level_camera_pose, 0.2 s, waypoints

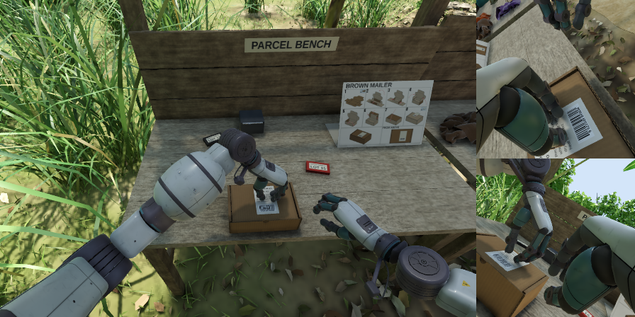R 253 610 354, -29 79 54, -37 -62 70, 18, tips 22 39 153, 29 77 154, 6 78 154. L 104 659 461, -4 100 0, -100 -4 -6, 18, tips 22 -39 153, 30 -77 155, 6 -77 155. Base. Head 0 46. Camera 766, 0 72 70, 100 0 0
R563653339471579554463438570018t500500500i500500500m500500500 L526665365496600500400496494018t500500500i500500500m500500500 B500500500 E500500

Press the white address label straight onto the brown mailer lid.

R563653339471579554463439570018m500500501 L526668365496600500400496494018t500499500 E499500
